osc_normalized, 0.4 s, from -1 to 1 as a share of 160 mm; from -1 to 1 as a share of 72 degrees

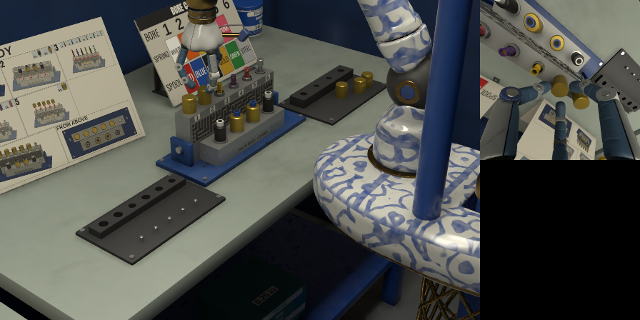R 523 91 180, 1 0 -100, -12 99 0, 35, tips 0 -26 146, 22 13 146, -22 14 146. Base. Camera -531 1280 938, 54 -67 -52, -78 -62 -1

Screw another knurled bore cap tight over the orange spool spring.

[0.000, 0.000, -0.039, -0.005, 0.005, 0.713, 0.50, 0.000, 0.000, 0.000, 0.000, 0.000, 0.000, 0.000, 0.000, 0.000, 0.000, 0.000, 0.000]
